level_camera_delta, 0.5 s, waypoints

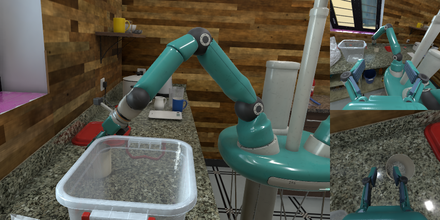R -223 358 810, -63 75 17, 26 0 97, 42. L 646 11 656, -93 9 35, 34 -12 93, 96. Camera 1324, 1 27 96, 100 -5 0

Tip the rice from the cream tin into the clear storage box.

R475559513 L500500500
